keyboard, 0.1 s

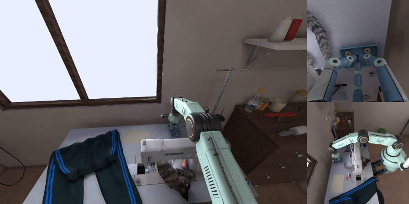R 157 699 613, 0 100 1, 51 -1 86, 6, tips 0 -11 146, 9 5 146, -9 5 146. Base. Camera 754, 0 59 81, 100 0 0

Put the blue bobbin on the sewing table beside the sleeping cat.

> a1 r22 s1 i2 x6 thumb 0 1 0 middle 1 -1 0
